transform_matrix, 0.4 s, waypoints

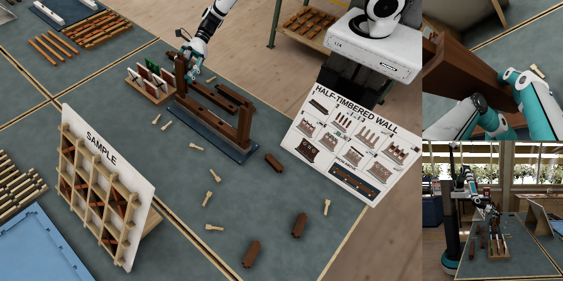R 547 -478 247, 84 13 -52, -51 -15 -85, 54, tips 0 28 99, 22 -7 150, 23 28 155, -24 31 155, -21 -6 150. Base. Camera 1118 219 1007, -43 -41 -81, -68 73 -1
matrix: 0.185 -0.506 0.842 0.547 -0.981 -0.146 0.128 -0.478 0.058 -0.850 -0.524 0.247; gripper: 0.054; thumb: 0.000 0.028 0.099; index: 0.022 -0.007 0.150; middle: 0.023 0.028 0.155; ring: -0.024 0.031 0.155; little: -0.021 -0.006 0.150
base: 0.000 0.000 0.000

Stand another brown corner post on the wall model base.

matrix: 0.004 -0.466 0.885 0.525 -1.000 0.014 0.012 -0.527 -0.018 -0.884 -0.466 0.233; gripper: 0.039; thumb: 0.000 0.028 0.100; index: 0.011 -0.004 0.145; middle: 0.015 0.024 0.154; ring: -0.016 0.027 0.154; little: -0.009 -0.003 0.145
base: 0.000 0.001 0.000
